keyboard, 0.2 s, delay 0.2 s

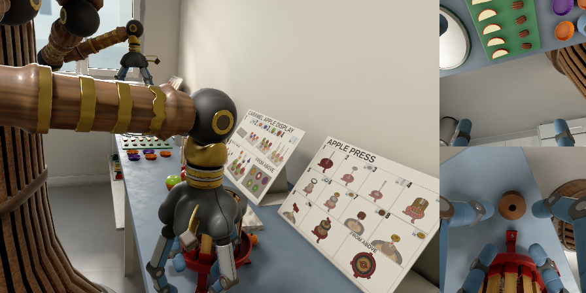R -8 367 444, 0 100 0, -64 0 77, 72, tips 0 -46 179, 46 0 179, 1 46 179, -45 0 179. L -408 192 1542, 0 100 0, 78 0 -63, 195, tips 0 110 179, 110 0 179, 0 -110 179, -110 0 179. Base. Camera 479, 3 28 96, 100 -9 0

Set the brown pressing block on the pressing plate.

R> f31
